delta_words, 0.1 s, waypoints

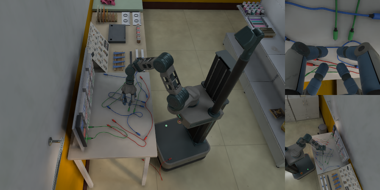R -53 1292 923, -8 91 -40, 58 -28 -76, 32, tips 0 -26 158, 25 0 158, 0 25 157, -25 0 157. Base. Camera 2189, 3 79 61, 100 -4 0

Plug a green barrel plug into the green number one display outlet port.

R right 7 down 1 away 6 tipaway 1 ccw 2 close 1t500500499i499500500m500500500r501500500 B500500499
